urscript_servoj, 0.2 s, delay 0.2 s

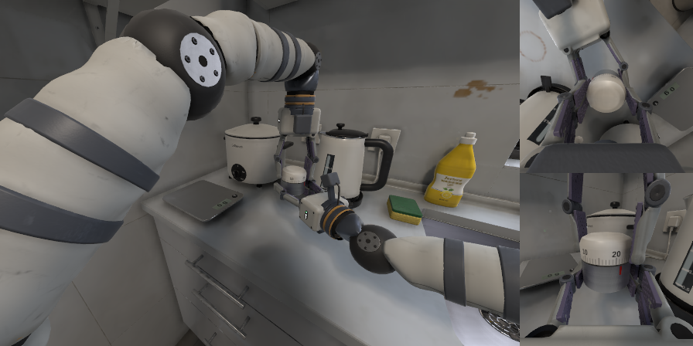R joints 128 6 70 87 149 -26 -45, 552 214 98, 53 85 0, 85 -53 -1, 59. L joints 165 1 8 43 -7 -93 -139, 547 205 144, 0 0 -100, -60 80 0, 61. Torso joints 320. Camera 167 52 307, 77 51 -39, 56 -83 0
servoj([2.2392, 0.1126, 1.2211, 1.5222, 2.5922, -0.4598, -0.7818]) # right
rq_move(129) # right
servoj([2.8820, 0.0239, 0.1417, 0.7463, -0.1144, -1.6309, -2.4256]) # left
rq_move(126) # left
set_torso([0.320])

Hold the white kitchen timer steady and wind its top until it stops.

servoj([2.2327, 0.1164, 1.2262, 1.5218, 2.5757, -0.4560, -0.7806]) # right
rq_move(146) # right
servoj([2.8853, 0.0363, 0.1751, 0.7570, -0.1464, -1.6276, -2.5853]) # left
rq_move(94) # left
